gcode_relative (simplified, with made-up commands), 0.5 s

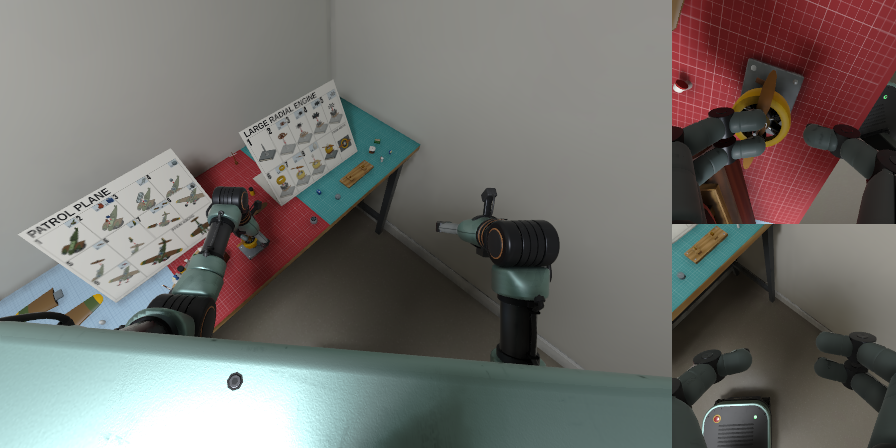R 457 -266 318, 60 -5 -80, 1 -100 8, 48, tips 0 -34 129, 12 32 130, -12 31 131. L 500 304 70, 2 2 -100, -41 -91 -2, 28, tips 0 24 129, 12 -21 129, -12 -22 128. Base. Camera 117 4 863, 51 4 -86, 8 -100 0

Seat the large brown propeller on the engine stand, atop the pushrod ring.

T1 G91 G1 X-0.4 Y-0.3 Z0.1 A0.0 B0.0 C0.0 S48.0
T2 G91 G1 X-0.8 Y-0.5 Z-0.7 A0.0 B0.0 C0.0 S35.3
T2 M100 (thumb) 0.0 1.9 0.0
T2 M100 (index) 0.0 -4.4 2.2
T2 M100 (middle) 0.0 -3.6 3.4
